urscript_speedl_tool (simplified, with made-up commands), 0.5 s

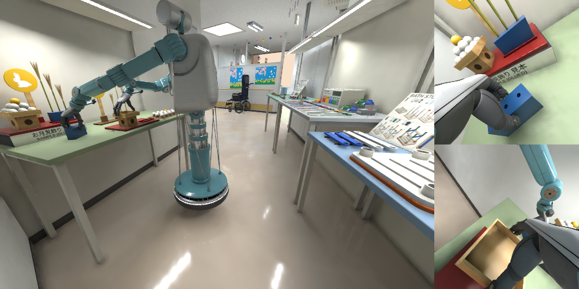R -649 193 1121, 1 100 -2, -35 -1 -94, 96, tips 17 -24 117, 21 116 118, 4 115 121. L -852 242 910, 0 100 1, 99 0 14, 37, tips 15 -20 125, 21 -71 126, 4 -72 126. Base. Camera 1036, -1 37 93, 100 1 0

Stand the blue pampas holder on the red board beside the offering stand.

right: speedl(in_tool([0.000, 0.000, -0.008, 0.00, 0.00, 0.00]), a=5)
right: rq_move(0)
right: set_thumb([-0.006, -0.003, -0.002])
right: set_index([0.000, 0.005, -0.004])
right: set_middle([0.000, 0.008, -0.008])
left: speedl(in_tool([0.000, 0.000, -0.008, 0.00, 0.00, 0.00]), a=5)
left: rq_move(203)
left: set_thumb([0.004, -0.050, -0.017])
left: set_index([-0.002, 0.033, -0.011])
left: set_middle([0.001, 0.018, -0.006])
set_base([0.000, 0.000, 0.000])
